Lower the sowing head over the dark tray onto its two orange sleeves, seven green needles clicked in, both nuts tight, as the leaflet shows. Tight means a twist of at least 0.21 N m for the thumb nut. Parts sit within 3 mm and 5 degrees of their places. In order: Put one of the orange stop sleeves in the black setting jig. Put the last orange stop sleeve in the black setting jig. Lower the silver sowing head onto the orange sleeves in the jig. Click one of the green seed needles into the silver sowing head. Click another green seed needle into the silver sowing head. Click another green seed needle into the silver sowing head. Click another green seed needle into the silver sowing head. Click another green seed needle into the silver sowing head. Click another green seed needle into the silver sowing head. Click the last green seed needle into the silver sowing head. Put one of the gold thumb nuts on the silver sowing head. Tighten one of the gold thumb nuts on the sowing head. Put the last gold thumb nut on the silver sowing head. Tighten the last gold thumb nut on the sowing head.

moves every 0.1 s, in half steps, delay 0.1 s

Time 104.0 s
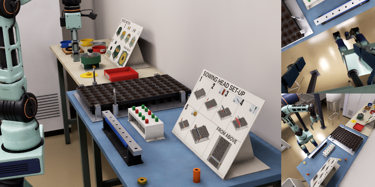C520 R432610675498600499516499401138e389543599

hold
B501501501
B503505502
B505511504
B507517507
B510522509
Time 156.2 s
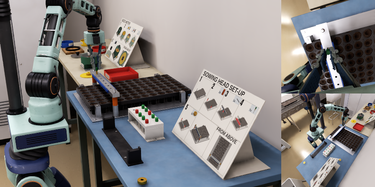C520 R440655792499600499594501534013e415560712

R500522500
R502520500
R500518500
R500520500
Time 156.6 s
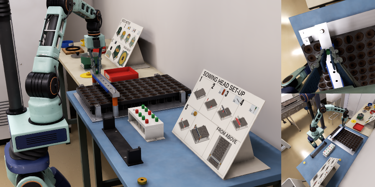C520 R440659792499600500594501534013e415561712

hold
R502508500
R502498500
hold
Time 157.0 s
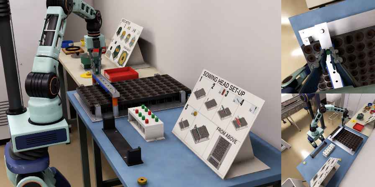C520 R439659792499600500594501534013e415561712

R500496500
hold
hold
R500496500500500500514
hold
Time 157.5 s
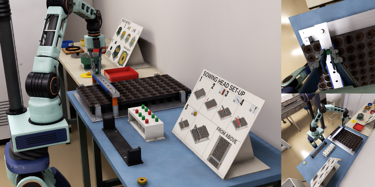C520 R440659792499600499594501534013e415561712

hold
hold
R500502500
hold
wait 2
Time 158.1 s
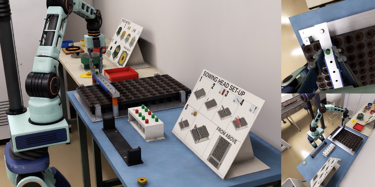C520 R440659792499600499594501534027e415560712

R500486500
R502470498
R510462483
R522464464
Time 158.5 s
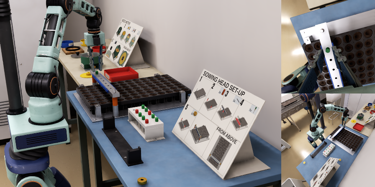C520 R441653791499600499594501534027e415559710

R537476442
R550488423
R557498412
R557504410
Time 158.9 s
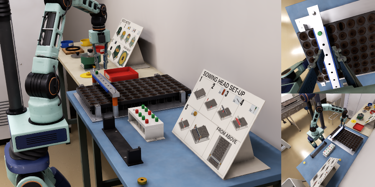C520 R450650775499600500594501534027e416553699

R557508410
R555510414
R557512412
R557512412
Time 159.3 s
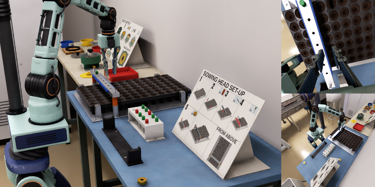C520 R463652756499600500594501534027e416549688

R557512410
R555512410
R555512412
R555510414
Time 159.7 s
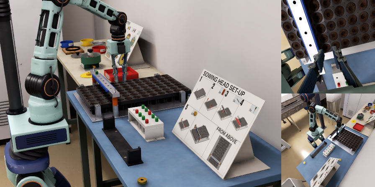C520 R475655736499600500594501534027e417547681

R557512412
R557514414
R557516410
R557518410e517502496
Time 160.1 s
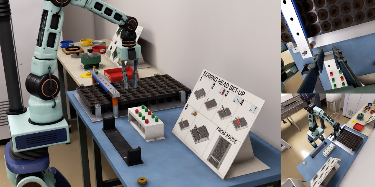C520 R488658716498600500594501534027e420547677

R552520420
R545524431
R532524450
R518522472
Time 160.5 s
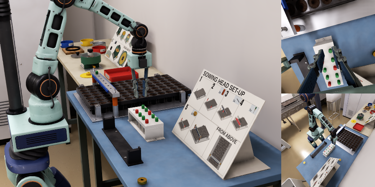C520 R497662702498600500594501534027e424548677

R505512493
R502504498
hold
hold
R500508502
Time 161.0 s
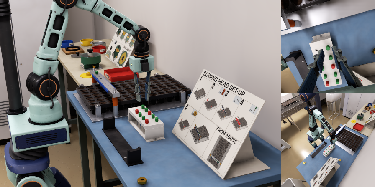C520 R499664700499600500594501534027e427549678

R500516502500500498500
R500528502
R500536500
R500532500
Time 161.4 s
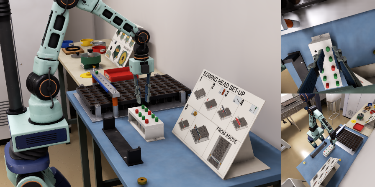C520 R498669700500600500594500534027e429550679

R500520500
R498510500
hold
R500500500
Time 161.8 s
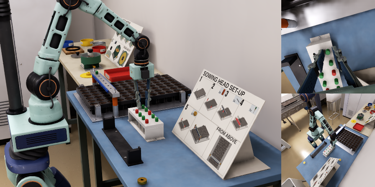C520 R498673700500600500594500534027e430551680

hold
R500500500500500500473
hold
hold
hold
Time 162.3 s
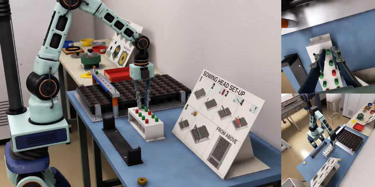C520 R498673700500600500594500534016e430551680

hold
hold
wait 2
R500484500
R500468500
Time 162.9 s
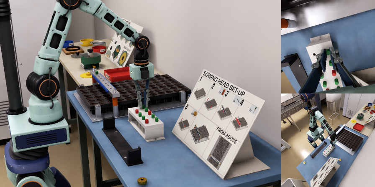C520 R498673700500600500594500534013e430551680

R500448500
R500436500
R498430502
R493434509
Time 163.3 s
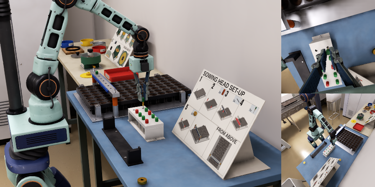C520 R498662700500600500594500534013e425548677

R478444534
R463452556
R451462573
R446468582
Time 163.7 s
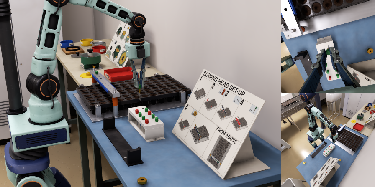C520 R492648709500600500594500534013e417546674

R444474584
R444478584
R444480584
R444480584
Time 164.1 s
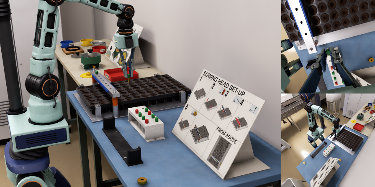C520 R480642728500600499594500534013e414545676

R444480584
R443480586
R443482586
R441482586
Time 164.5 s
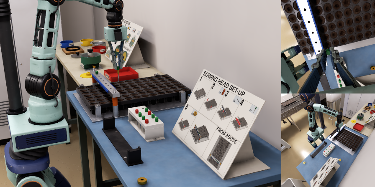C520 R469638744500600499594500534013e413546679

R443482586e497510540
R443482586
R441486586
R444490584
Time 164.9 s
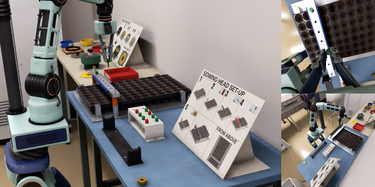C520 R456634764500600499594501534013e413548688

R448496578
R458504563
R473514539
R490520517
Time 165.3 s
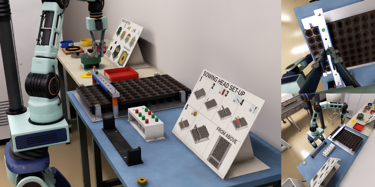C520 R444634781500600499594501534013e414553700

R497514506
hold
hold
hold
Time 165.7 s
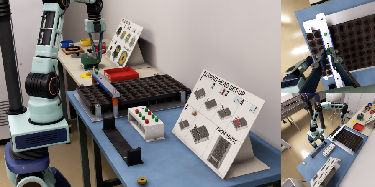C520 R443636782500600500594501534013e414553700

R500516498
R500532498
R500548500
R500558502
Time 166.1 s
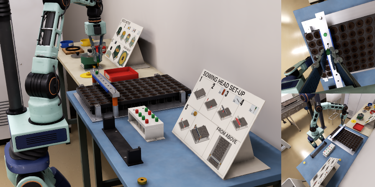C520 R443641782500600500594501534013e414553701

R500560502
R500554500
R500542500
R500532500
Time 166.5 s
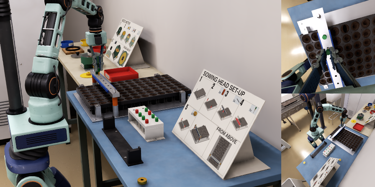C520 R443655782500600499594501534013e416555704

R500524500
R500522500
R500522500
R500520502
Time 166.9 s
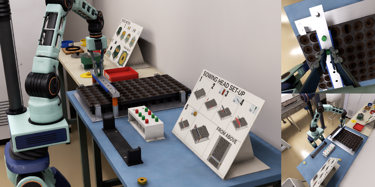C520 R443659782500600500594500534013e416556705

hold
hold
R502508500
R500498500
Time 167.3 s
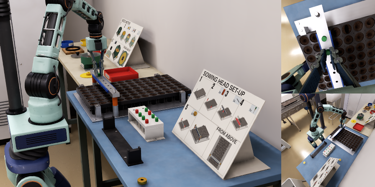C520 R443659782500600500594500534013e416556705

R500496500
hold
hold
R500496500500500500514
hold
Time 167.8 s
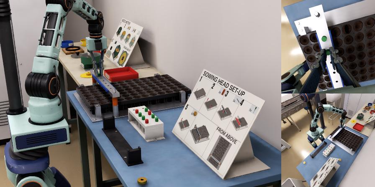C520 R443659782500600500594501534013e416556705

hold
hold
hold
hold
R500486500
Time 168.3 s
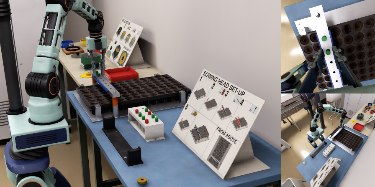C520 R443659782500600500594500534027e416556705

R502472498
R510462485
R522464466
R537476442
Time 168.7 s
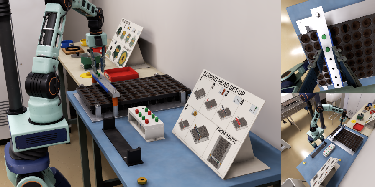C520 R445652780500600500594500534027e416553700

R550488421
R555498414
R557504412
R557508414
